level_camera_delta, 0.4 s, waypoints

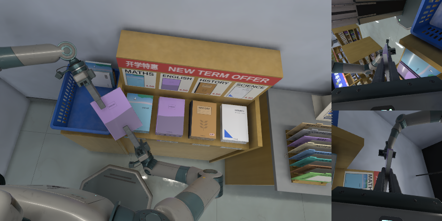R -104 950 251, -50 -58 65, 15 -79 -59, 12. L -207 873 330, 49 57 -65, -14 80 59, 12. Base. Camera 1248, 8 94 34, 100 -9 0

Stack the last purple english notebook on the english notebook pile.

R500500500500500500488 L500500500500500500518 B500500500
